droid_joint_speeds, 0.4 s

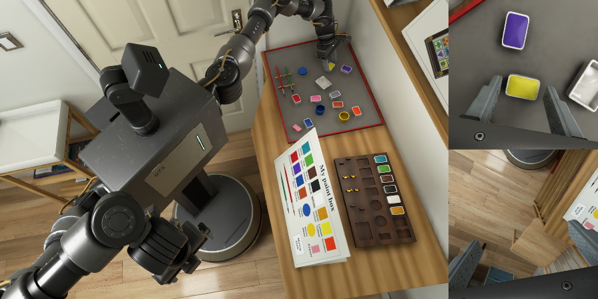R joints 143 26 -91 120 -84 53 -173, 354 -154 490, 0 0 -100, 0 100 0, 110. L joints 88 110 -126 68 -39 23 -119, 138 819 42, 29 2 -96, 7 -100 0, 54. Torso joints 787. Base. Camera 533 -78 1178, -39 21 -90, 73 67 -16

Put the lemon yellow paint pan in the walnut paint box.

[0.00, 0.00, 0.00, 0.00, 0.00, 0.00, 0.00, 0.00, 0.04, -0.02, -0.11, -0.02, 0.08, 0.01, 0.04, 0.51, 0.000, 0.000, 0.000, 0.000]
